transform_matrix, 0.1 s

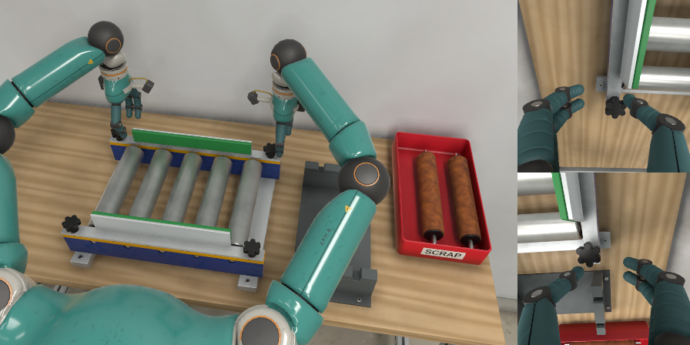R 604 -196 128, 0 1 -100, 100 0 0, 56, tips 0 -37 146, 12 36 146, -12 36 146. L 604 186 128, -1 -1 -100, -100 0 1, 56, tips 0 37 145, 12 -36 147, -12 -36 147. Base. Camera -211 -261 920, 66 10 -74, 15 -99 1
right matrix: 0.002 1.000 0.004 0.604 1.000 -0.002 0.015 -0.196 0.015 0.004 -1.000 0.128; gripper: 0.056; thumb: 0.000 -0.037 0.146; index: 0.012 0.036 0.146; middle: -0.012 0.036 0.146
left matrix: -0.001 -1.000 -0.007 0.604 -1.000 0.001 -0.006 0.186 0.006 0.007 -1.000 0.128; gripper: 0.056; thumb: 0.000 0.037 0.145; index: 0.012 -0.036 0.147; middle: -0.012 -0.036 0.147
base: 0.000 0.000 0.000

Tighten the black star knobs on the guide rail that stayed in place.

right matrix: 0.002 1.000 0.006 0.612 1.000 -0.002 0.015 -0.191 0.015 0.006 -1.000 0.121; gripper: 0.057; thumb: 0.000 -0.038 0.145; index: 0.012 0.035 0.146; middle: -0.012 0.036 0.147
left matrix: 0.007 -1.000 -0.007 0.611 -1.000 -0.007 -0.005 0.191 0.005 0.007 -1.000 0.120; index: 0.012 -0.037 0.146
